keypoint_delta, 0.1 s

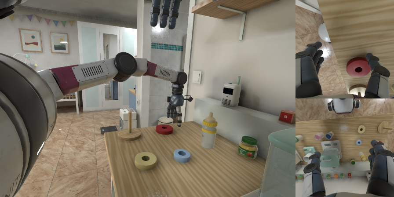R 59 -106 279, 0 100 0, -37 0 93, 126, tips 0 -75 145, 23 74 147, 0 74 147, -23 74 147. L 166 282 765, 0 100 0, 12 0 -99, 115, tips 0 67 145, 23 -66 147, 0 -66 147, -23 -66 147. Camera 324, 1 21 98, 100 -3 0

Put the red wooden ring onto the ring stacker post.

R500500500 L485492488501501496500501505t500501500i500500500m500500500r500500500
